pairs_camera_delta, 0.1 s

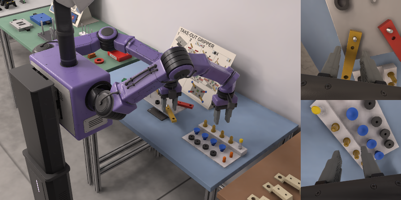R 306 85 1609, -1 83 56, -96 14 -22, 40. L 86 36 1724, -1 83 56, 96 -14 22, 40. Base. Camera 1938, 1 -83 -56

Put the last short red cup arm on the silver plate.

R: position x=+0 y=+0 z=+0 rotation rx=+0.0 ry=+0.1 rz=+0.0 | L: position x=-32 y=-34 z=+5 rotation rx=+0.0 ry=-2.1 rz=-1.4 | base forward=+0 left=+0 turn_left=+0.0
